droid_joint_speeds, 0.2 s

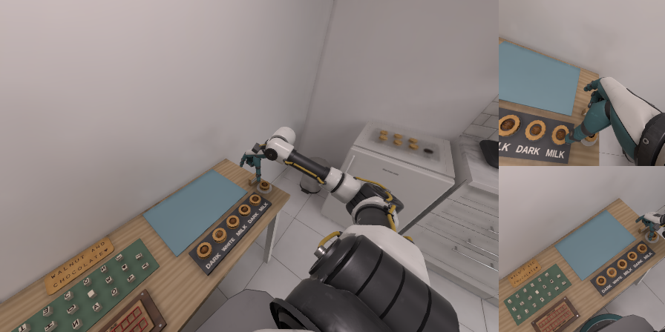R joints 6 64 112 65 -65 25, 469 -406 175, 0 24 -97, 100 -1 -1, 72, tips 15 -12 123, 15 106 123, 6 44 74, -10 40 66, -21 39 59. Torso joints 399. Base. Camera 62 -61 661, 58 -49 -65, -64 -77 0

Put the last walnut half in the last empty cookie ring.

[0.10, 0.05, -0.12, 0.14, -0.02, -0.15, 0.25, 0.000, 0.000, 0.000, 0.000, 0.000, 0.000, 0.000, 0.000, 0.000, 0.000, 0.000, 0.000, 0.000, 0.000, 0.000, 0.000, 0.000, 0.000, 0.00]
